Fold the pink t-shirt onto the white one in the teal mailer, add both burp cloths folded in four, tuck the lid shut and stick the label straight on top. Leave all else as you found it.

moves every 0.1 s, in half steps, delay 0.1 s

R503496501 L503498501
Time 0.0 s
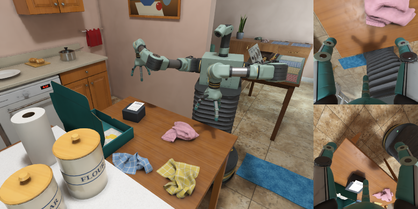C530 R466630595500600500593500462142t500418647i571541647m429541647e494584534 L574639474500600500407500537142t500582647i571459647m429459647e644578464

B504499495
B513498483
B525496467
B536494453
B543492444
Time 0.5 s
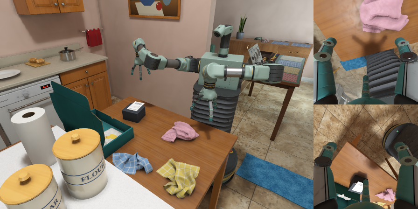C530 R464630600500600500590500456142t500418647i571541647m429541647e490584535 L564638471500600500410500543142t500582647i571459647m429459647e635578458

B545492442
B542492446
B535494455
B524496469
B511498485
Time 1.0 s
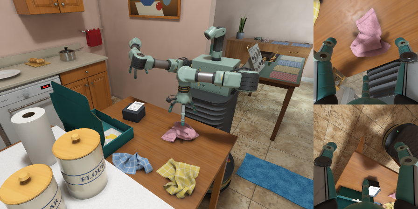C530 R457631610501600500580500440142t500418647i571541647m429541647e471583543 L531639465501600500420500560142t500582647i571459647m429459647e599577439

hold
hold
hold
hold
hold
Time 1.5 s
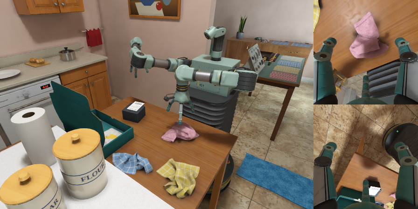C530 R458630612500600500579500439142t500418647i571541647m429541647e469583544 L530638465500600500421500561142t500582647i571459647m429459647e594577437

hold
hold
hold
R487494491499496507500t500507500i494496500m506496500
R463492480497492513500t500512500i490494500m510494500
